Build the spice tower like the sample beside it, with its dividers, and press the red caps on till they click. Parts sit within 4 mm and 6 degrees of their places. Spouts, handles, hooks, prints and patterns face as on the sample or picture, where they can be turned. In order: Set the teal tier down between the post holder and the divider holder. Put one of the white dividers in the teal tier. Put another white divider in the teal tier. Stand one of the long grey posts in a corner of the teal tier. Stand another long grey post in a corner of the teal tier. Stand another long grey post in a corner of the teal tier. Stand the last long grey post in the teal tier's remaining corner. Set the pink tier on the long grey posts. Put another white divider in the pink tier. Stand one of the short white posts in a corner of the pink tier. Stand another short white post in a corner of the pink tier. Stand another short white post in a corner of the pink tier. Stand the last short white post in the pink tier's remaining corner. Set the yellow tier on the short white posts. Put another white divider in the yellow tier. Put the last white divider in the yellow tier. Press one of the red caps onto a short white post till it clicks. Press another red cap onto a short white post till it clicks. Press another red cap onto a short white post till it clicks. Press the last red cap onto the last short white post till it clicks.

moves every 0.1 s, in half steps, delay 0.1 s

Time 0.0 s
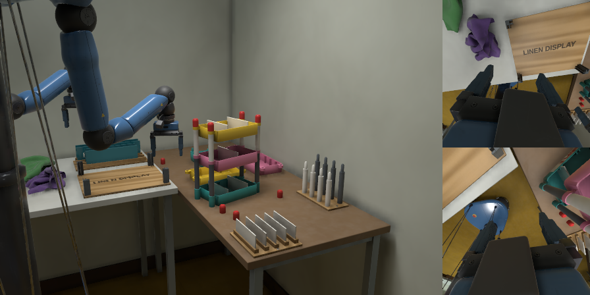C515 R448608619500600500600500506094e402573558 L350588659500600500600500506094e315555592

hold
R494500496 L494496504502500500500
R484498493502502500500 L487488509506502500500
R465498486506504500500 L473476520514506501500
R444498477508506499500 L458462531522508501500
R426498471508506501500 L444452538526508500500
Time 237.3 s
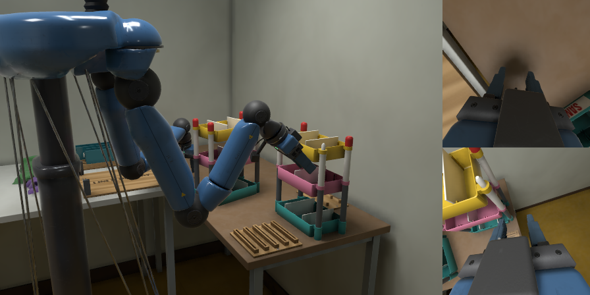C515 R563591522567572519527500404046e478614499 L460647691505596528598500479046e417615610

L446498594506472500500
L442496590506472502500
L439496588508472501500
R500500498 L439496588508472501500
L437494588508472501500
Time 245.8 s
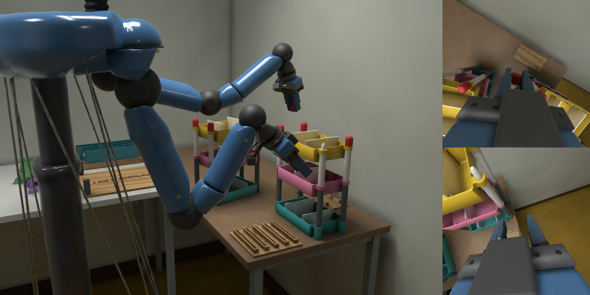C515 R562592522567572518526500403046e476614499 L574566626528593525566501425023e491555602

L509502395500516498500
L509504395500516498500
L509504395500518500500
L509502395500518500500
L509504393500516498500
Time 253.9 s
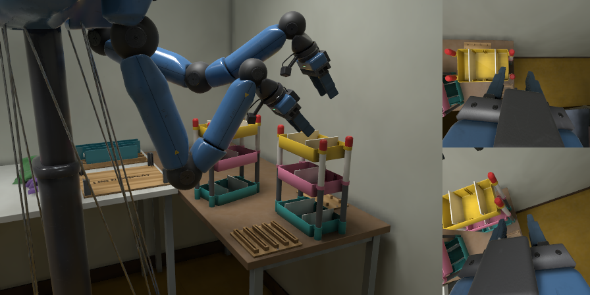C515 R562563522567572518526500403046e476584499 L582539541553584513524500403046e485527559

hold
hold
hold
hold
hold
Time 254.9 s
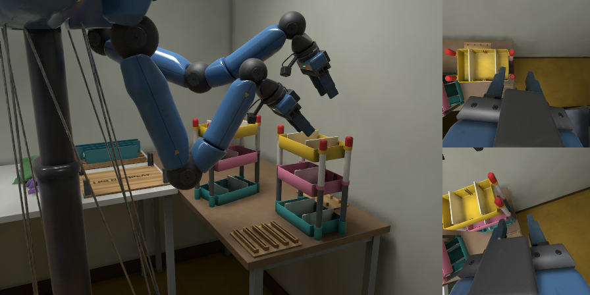C515 R562562522567572518526500403046e476584499 L582539541553584513524500403046e485527559

done
